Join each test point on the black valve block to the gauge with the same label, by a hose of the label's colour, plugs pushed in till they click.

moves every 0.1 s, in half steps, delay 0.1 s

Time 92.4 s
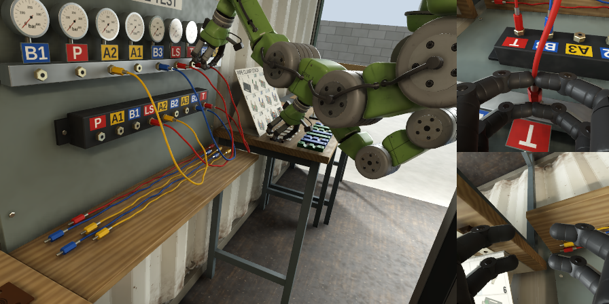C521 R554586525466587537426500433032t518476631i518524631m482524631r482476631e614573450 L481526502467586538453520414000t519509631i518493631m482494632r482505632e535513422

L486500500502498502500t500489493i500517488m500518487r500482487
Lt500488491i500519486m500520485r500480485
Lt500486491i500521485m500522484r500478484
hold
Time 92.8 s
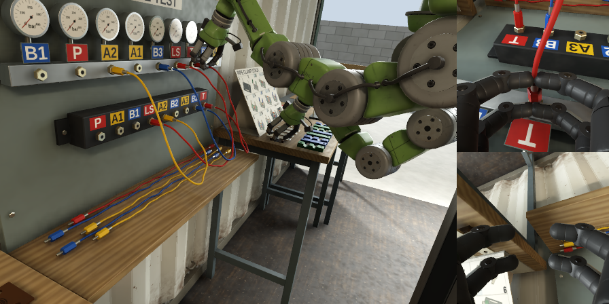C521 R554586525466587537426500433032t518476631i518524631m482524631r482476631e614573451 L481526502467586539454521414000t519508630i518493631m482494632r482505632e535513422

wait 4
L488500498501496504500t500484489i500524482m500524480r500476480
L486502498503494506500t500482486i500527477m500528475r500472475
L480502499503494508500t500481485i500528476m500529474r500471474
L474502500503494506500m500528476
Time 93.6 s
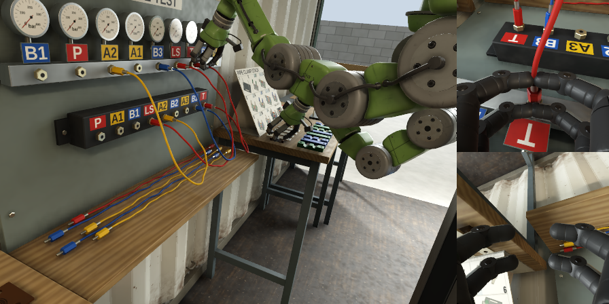C521 R554586525466587537426500433032t518476631i518524631m482524631r482476631e613573451 L480526503464585539456521413000t519507629i518494630m482495631r482505631e535514422

L466506501t499483488i500527478
L456510502t499485490i500525482m500526479r500474479
L462508501t499485491i500524483m500525480r500475480
Lt500485490i500525482m500526479r500474479
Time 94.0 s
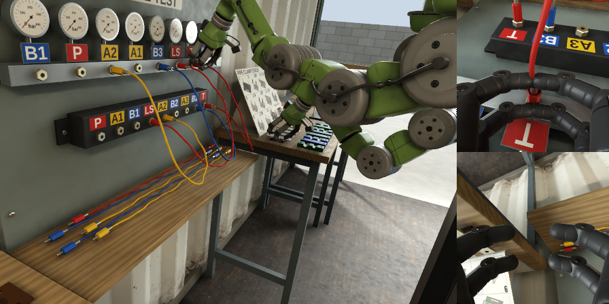C521 R555585525466587537426500433032t518476631i518524631m482524631r482476631e614573451 L479526503463584539456521413000t519506628i518494629m482495631r482505631e535514423

Lr500474478
L464506501498498502500t500484489i500526481m500527477r500473477
hold
Li500527480m500528476r500472476
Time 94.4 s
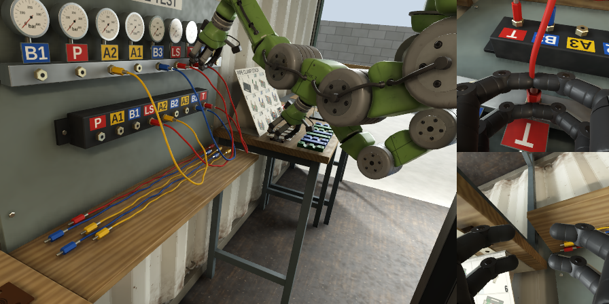C521 R555585525466587537426500433032t518476631i518524631m482524631r482476631e614573451 L479526503462584539457521412000t519506628i518494629m482495631r482505631e535514423

hold
hold
hold
hold
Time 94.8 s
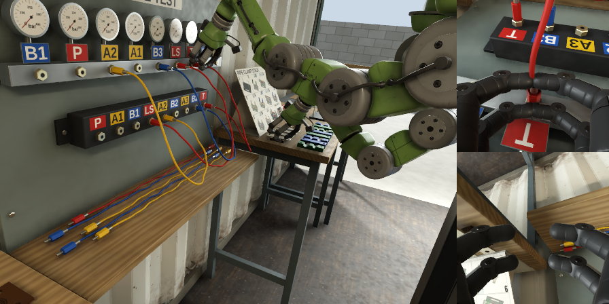C521 R555585525466587537426500433032t518476631i518524631m482524631r482476631e613573451 L479526503462584539457521412000t519506628i518494629m482495631r482505631e535514423

hold
hold
hold
hold
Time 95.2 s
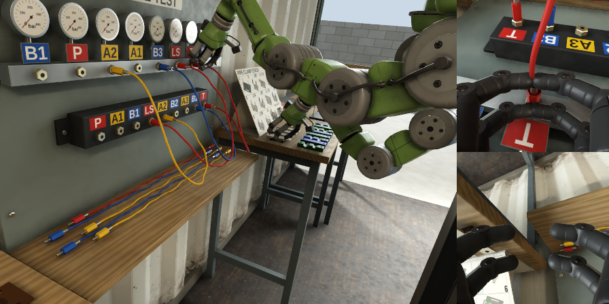C521 R555585525466587537426500433032t518476631i518524631m482524631r482476631e613573451 L479526503462584539457521412000t519506628i518494629m482495631r482505631e535514423

L475500497i500526481m500527477r500473477
L489496495t500494495i500514490m500515487r500485487
L493494495t500508501i500495499m500494497r500506497
R496500499 L495492495t500517502i500483501m500482500r500518500
L501480492t500518503i500480502m500482501r500518501
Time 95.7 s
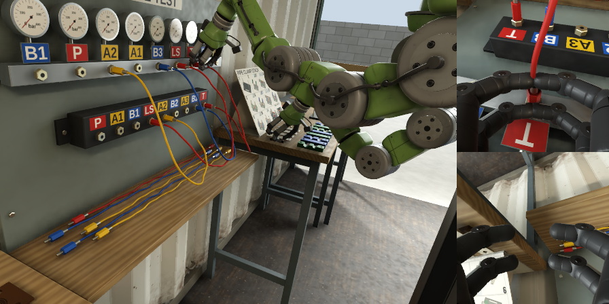C521 R553586526466587537426500433032t518476631i518524631m482524631r482476631e613573451 L479526503462584538457520412000t519509628i518493628m482495629r482506629e536515423

L516476488500500502500i500484502m500486502r500514502
L534474479503498506500t500503501i500494501
L549480473505498507500t500499500
L565482461506498513500i500501500
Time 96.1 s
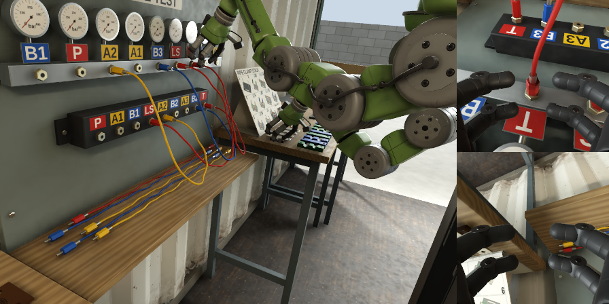C521 R553586525467587537426500433032t518476631i518524631m482524631r482476631e613573451 L481522501460583539457520412035t519526631i518475630m482477630r482523631e537516422

L578482449506496517500i500501500
L580486435506494517500e562558467
L574490423506492515500e559552456
L550502408502492512500
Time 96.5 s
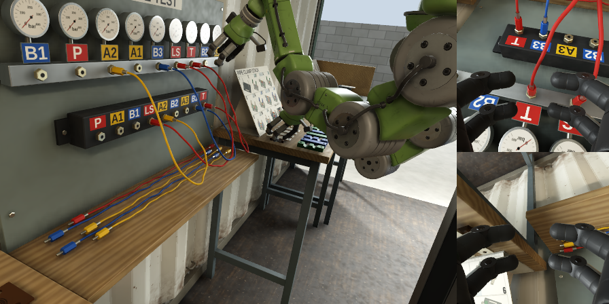C521 R553586526467587537426500433032t518476631i518524631m482524631r482476631e614573451 L496519492450576542457520412033t519524631i518475631m482476630r482524631e548528417

L524514396497490508500
L505522390495490505500
L493526390494490503500
L485530391494490501500
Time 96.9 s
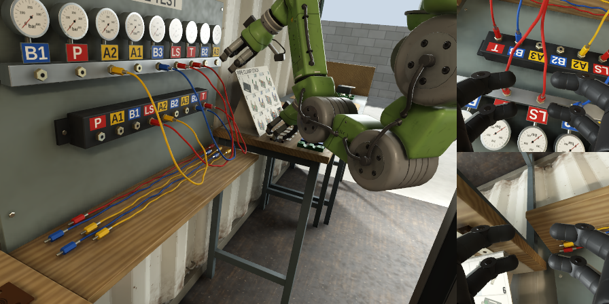C521 R553586525466587537426500433032t518476631i518524631m482524631r482476631e614573451 L502521471442571540461518410032t519524631i518476631m482476630r482524631e556538405

L481530394492490501500
L478530394492490499500
L476532394492490499500
L473532393492490499500
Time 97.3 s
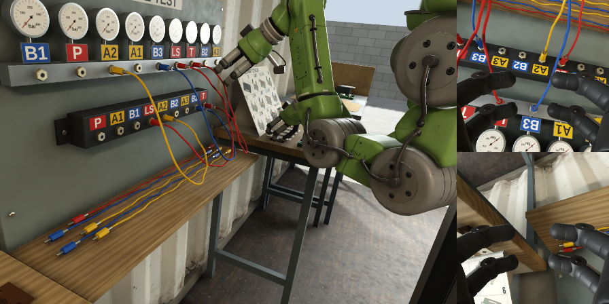C521 R553586525466587537426500433032t518476631i518524631m482524631r482476631e614573451 L499527449439572533466514407032t519524631i518476631m482476630r482524631e557546391

L471532393492490499500
L472532395492490499500
L474534397492490497500
L474536397492488497500
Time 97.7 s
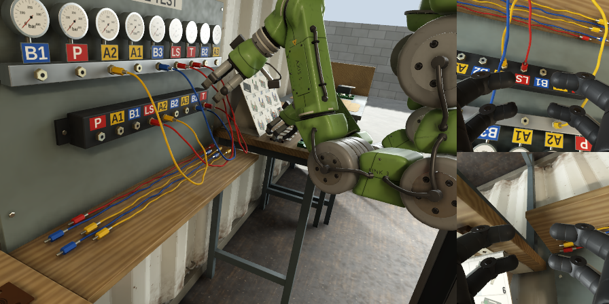C521 R553586525466587537426500433032t518476631i518524631m482524631r482476631e614573451 L493534427438574526472510405032t519524631i518476631m482476630r482524631e558552378

L472536397492488499500e515522447
L472540399492488499500
L474544401494488497500
L475550405494488497500
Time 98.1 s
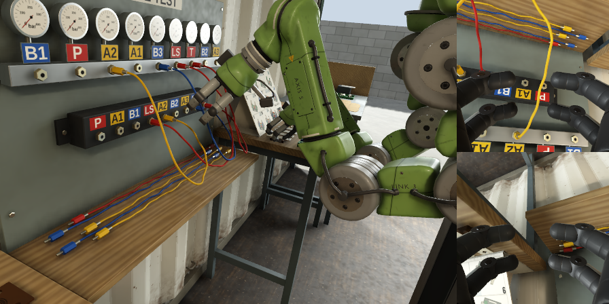C521 R553586525466587537426500433032t518476631i518524631m482524631r482476631e613573451 L487541406437576518479506402032t519524631i518476631m482476630r482524631e561557367

L475556406493488495500
L476564414493486495500
L477572422495486493500
L481582434497486492500
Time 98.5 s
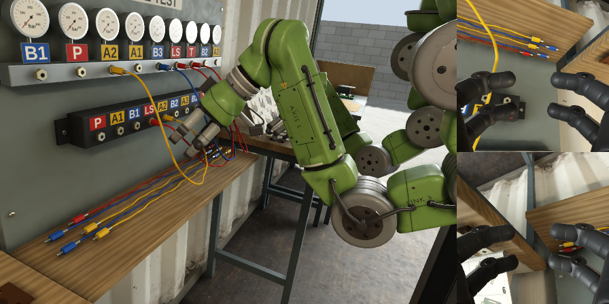C521 R553586525467587537426500433032t518476631i518524631m482524631r482476631e613573451 L482554386438578509488502401032t519524631i518476631m482476630r482524631e564565360

L484590444497484490500
L486596457498482488500
L487602467498482488500
L487606476498486488500
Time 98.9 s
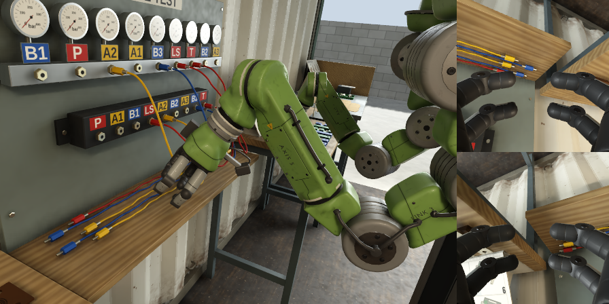C521 R553586525467587537426500433032t518476631i518524631m482524631r482476631e613573451 L478573374444583501499501400032t519524631i518476631m482476630r482524631e567573357

R498500500 L481604480500490486500
R482510504497494496500 L469598492500498484500
R463522511495488493500 L456590506498508484500
R442534520493482491500 L447564523498520486500
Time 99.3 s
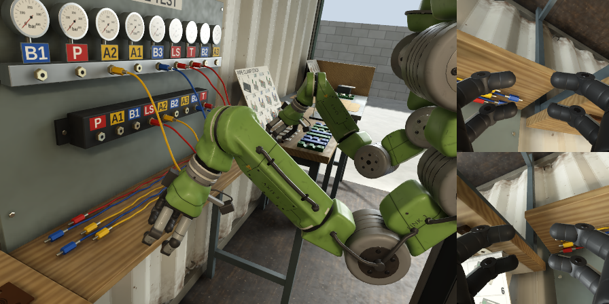C521 R552587526467587536427500431032t518476631i518524631m482524631r482476631e612573452 L473595370453588497506500400032t519524631i518476631m482476630r482524631e568578357

R429540526490478489500 L441538538498530486500
R423544529490474487500 L441516544498536488500
R421544527490474487500 L444506546499538490500
R421542525490474489500 L448502545499538490500
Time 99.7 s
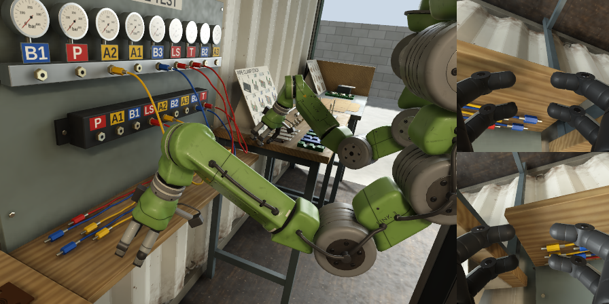C521 R537595531470592525439501421032t518476631i518524631m482524631r482476631e602571463 L461605377463593504487499401032t519524631i518476631m482476630r482524631e554576359

R425540524492476489500 L448502545499536492500
R436536521493480491500 L455500538499532492500
R452526517495484493500 L464500529499526494500
R473512508497490496500 L480498517502514498500
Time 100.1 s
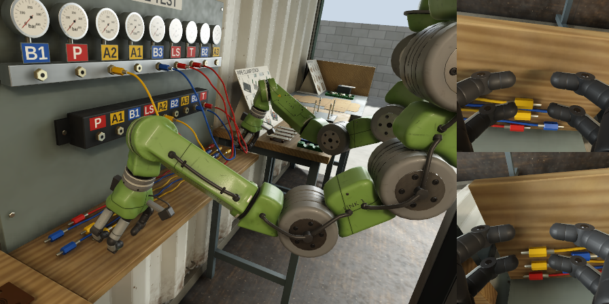C521 R522605536475596514453500412032t518476631i518524631m482524631r482476631e589565474 L450607387472595511462499407032t519524631i518476631m482476630r482524631e540571363

R492502501
R504498497500500502500
hold
L502498500500500500500
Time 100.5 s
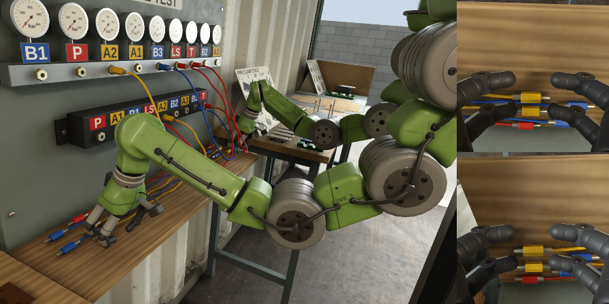C521 R518606537477597511457500410032t518476631i518524631m482524631r482476631e586564476 L448607389474596513456500410032t519524631i518476631m482476630r482524631e536569364

L500500500
R500502502
R500502502
hold
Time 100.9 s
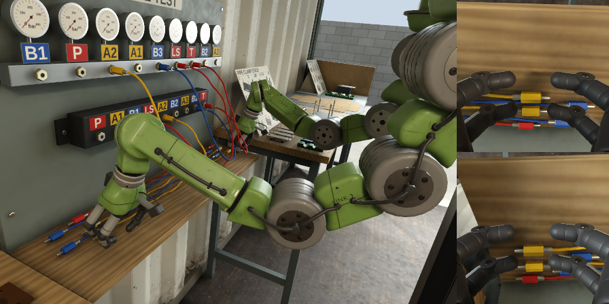C521 R518607537476596511457500410032t518476631i518524631m482524631r482476631e586564476 L448607389474596513456500410032t519524631i518476631m482476630r482524631e536569364

hold
R487500506497500494500t500503500i500497500m500497500r500503500 L487502508497500494500t500497500i500503500m500502500r500497500
R470504514494500487500t500505500i500495500m500495500r500505500 L470504516492500487500t500495500i500505500m500505500r500495500
R462508517492500483500i500495500m500495500r500505500 L462508519492500485500i500505500r500495500
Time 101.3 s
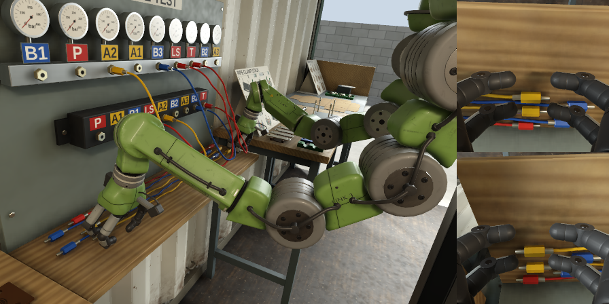C521 R517607537478597511457500410031t518477631i518524631m482524631r482477631e585563478 L447607390475596512456500410031t519523631i518476631m482476630r482523631e534568365

R468514514492500485500t500503500i500495500m500495500r500505500 L466514519492500485500t500497500i500505500m500505500r500495500
R483520506494500489500t500502500r500503500 L481522511494500489500t500498500r500497500
R500522498497498492500t500498500i500499500m500499500r500501500 L498522500497500492500t499500500i500501500m500500501r500499500
R516514482497494494500t500503498i500492497m500492497r500508497 L518516487497504490500t500497498i500507497m500507497r500493497
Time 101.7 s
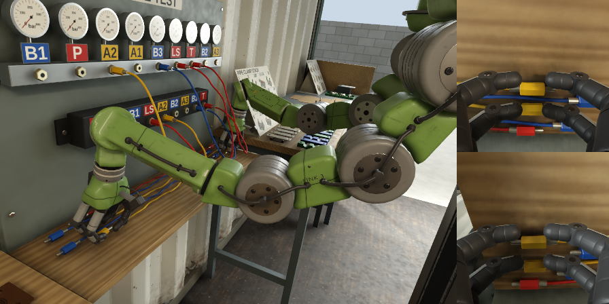C521 R510611541489599505457500410020t518481631i518518631m482518631r482482630e575554485 L440611393486599507456500410021t519519631i518482631m482482630r482518631e523561369

R524504470497490494500t500501500i500499500m500499500r500501500 L527504478495510491500t500499500i500501500m500501500r500499500
R522500467499480496500t500504499i500495498m500495498r500505498 L527502476495522493500t500497499i500506498m500506498r500494498
R516500470500468498500t500500501i500503501m500503501r500497501 L519500477497532496500t500500501i500497501m500498501r500503501
R512500472500462498500m500503501r500497501 L515500478498538498500r500503501
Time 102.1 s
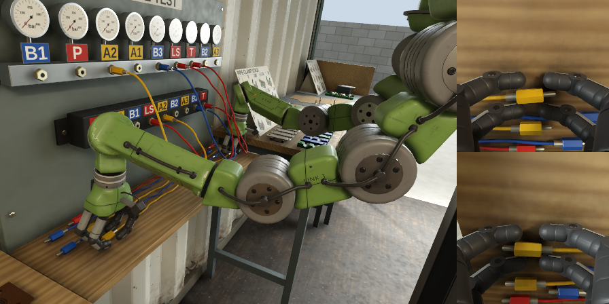C521 R514613536492600503464500407015t518483630i518514630m482514630r482486629e576556482 L444613390492600504449500414015t519517630i518486629m482485629r482514630e523561368

R511498474500462498500 L513498478498538498500
R511498476500462500500 L513498480500538498500m500498501
R511500476500462500500 L513498480500538500500
R511498476500462500500 L513500480500538500500
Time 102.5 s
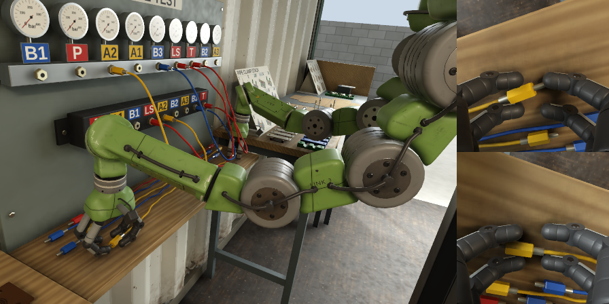C521 R516613530493600501491500400017t518483631i518516630m482516630r482483630e579558479 L447613386495600505428500431018t519517631i518483630m482484630r482517630e525561366

R511498476500462500500 L511500480500538500500
R509500479498466500500 L510498483500534500500
R508500483498474500500 L508498487500526500500
R505498491500486500500 L505498493500514500500
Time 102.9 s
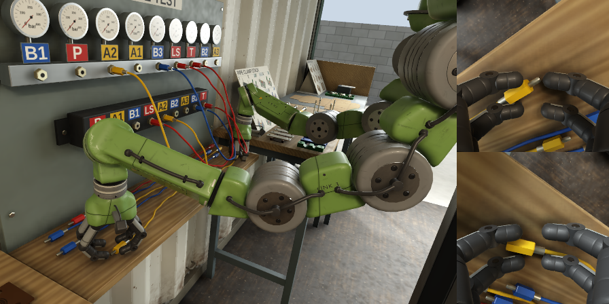C521 R518613526493600499519500402018t518483631i518517630m482516630r482483630e581559476 L449613382496600506412500453018t519517631i518483630m482483630r482517630e527562364

L504500497
hold
L502498500500500500500
hold
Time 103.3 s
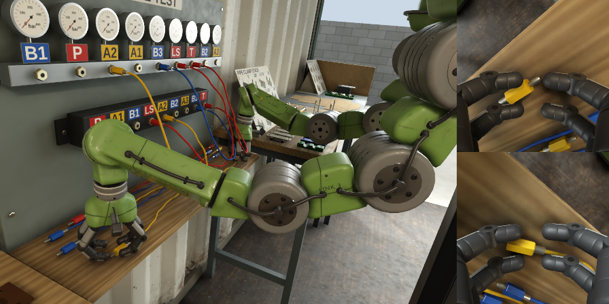C521 R518613525493600498525500403018t518483631i518517630m482517630r482483630e582559476 L450613381497600507409500459018t519517631i518483630m482483630r482517630e527562363

hold
hold
R504498497 L502500500
L502500502
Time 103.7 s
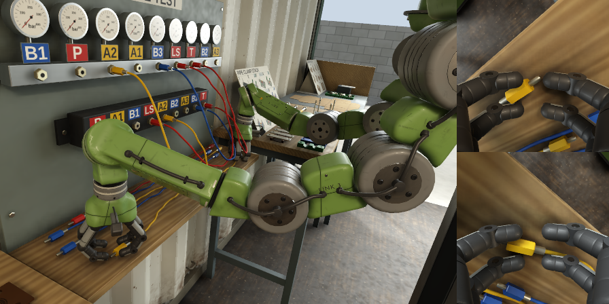C521 R518613525493600498525500403018t518483631i518517630m482517630r482483630e582559476 L450613381497600507409500459018t519517631i518483630m482483630r482517630e527562363

hold
Li500500501
hold
hold
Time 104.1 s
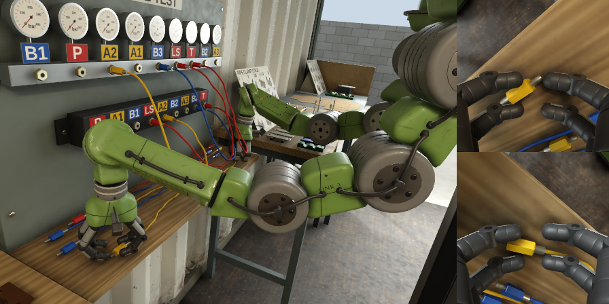C521 R519613524493600498525500403018t518483631i518517630m482517630r482483630e582559476 L450613381497600507409500459018t519517631i518483631m482483630r482517630e527562363

R502478498t500495500i500506500m500505500r500495500 L502478500t500505500i500495500m500494500r500506500
R502462498500502500500t500492500i500509500m500509500r500491500 L502462500500498502500t500509500i500492500m500491500r500509500
R502462498501514504500 L502464500503486506500
R502476498503526510500 L504478501505474507500t500504500
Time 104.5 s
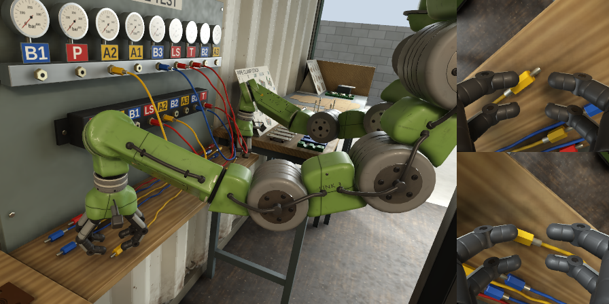C521 R519608524492600498523500403029t518477631i518523630m482522630r482478630e582558476 L450609381496600507410499457030t519523631i518477631m482477631r482523630e527561363

R500486498506532511500 L504486501505468509500
R499492496506534511500 L502490502506466511500
R499494496504534512500 L502494502508466511500
R498494498504534514500 L501494504508466511500
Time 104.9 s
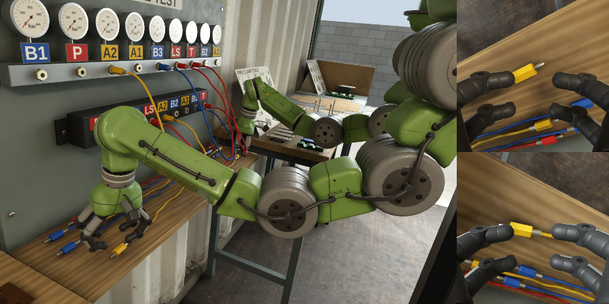C521 R518605524485599505499505400035t518475631i518525630m482525630r482474630e585561473 L450606382487599509422495437035t519526631i518475631m482474631r482526630e531564363

R497496496506534513500 L501494504508466511500
R499496496506534511500 L503496504506466511500
R499496496506534511500 L505496503506466511500
R499496496504534512500 L503496504508466511500
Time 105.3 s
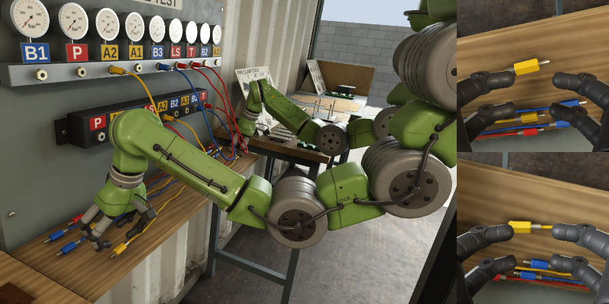C521 R517604524478597513474507404035t518475631i518525630m482525630r482474630e588565469 L449605383476597509441493420035t519526631i518475631m482474631r482526630e536568363

R499496496504534512500 L500496502508466511500
R498494498506534513500 L503496504506466511500
R497496496506534513500 L503496504506466511500
R499496496506534511500 L503494504508466513500
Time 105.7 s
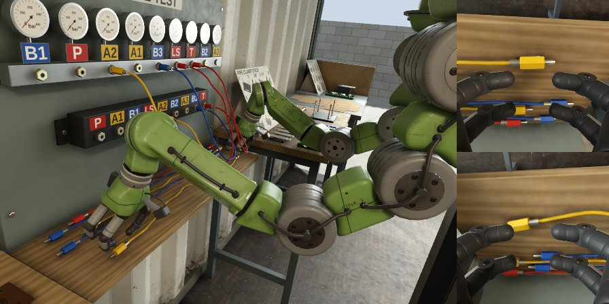C521 R516604524474594522450507414035t518475631i518525630m482526630r482474630e591569465 L449604384467594506464493407035t519526631i518475631m482474631r482526630e540571363

R499496496506534511500 L503496504508466511500
R497494496506534511500 L501496504506466511500
R497496496504534512500 L501496504506464511500
R498496498504534514500 L503496504506466511500
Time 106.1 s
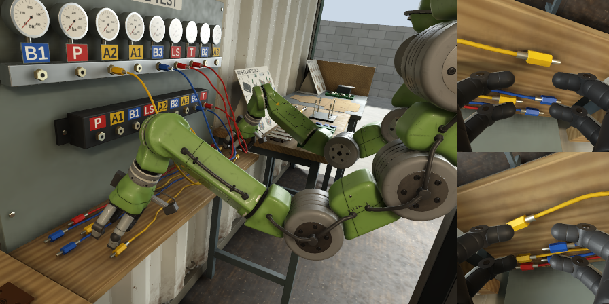C521 R516603523473591533430504429035t518475631i518525630m482526630r482474630e593572462 L449603384458591501489496401035t519526631i518475631m482474631r482526630e544574363

R498496498506532511500 L503496504506470511500
R499496496505526509500 L500496502505474509500
R499496496503516506500 L500496502505484505500
hold
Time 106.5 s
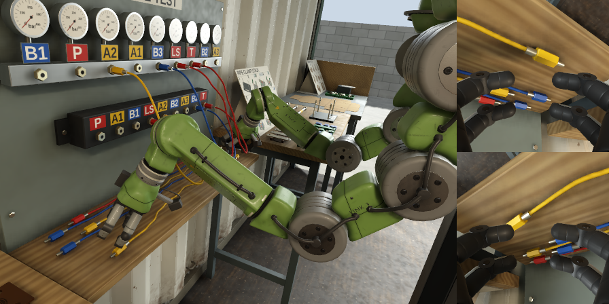C521 R515602523474587541416500445035t518475631i518525630m482526630r482474630e594573459 L449603385452587495510500400035t519526631i518475631m482474631r482526630e547575364

hold
hold
R501506504t500502500i500499500m500498500r500501500 L506506501498494500500t500503500i500497500m500497500r500503500
R501512508t500505498i500494498m500494498r500506498 L511512505498490500500
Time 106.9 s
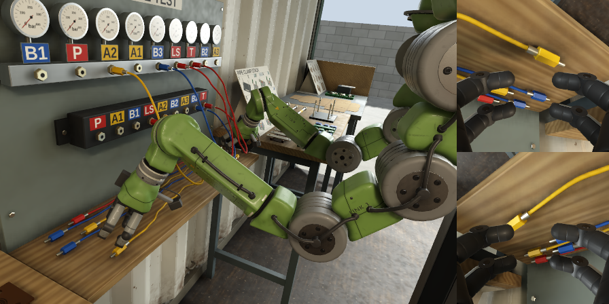C521 R515602523474587541416500446034t518475631i518525630m482525630r482474630e594573459 L449603385452587495511500401035t519526631i518475631m482474631r482526630e547575365

R499520510t500502499i500498499m500498499r500502499 L513520506500488500500
R499526508t500504499i500494498m500494498r500506498 L511524505500488500500
R501530506t500498501i500501501m500502501r500499501 L508528503500490500500
R502528502 L506526503
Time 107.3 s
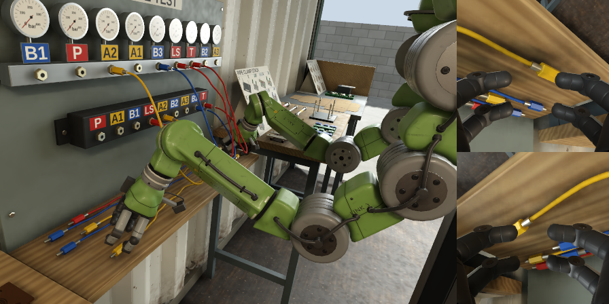C521 R515607525474587541416500446026t518479630i518521629m482521629r482479629e594574460 L451607386452587490520499402041t519528631i518472631m482472631r482529631e549576365

R502520500i500503502 L502520502
R502514500 L502512500
L502506498
hold
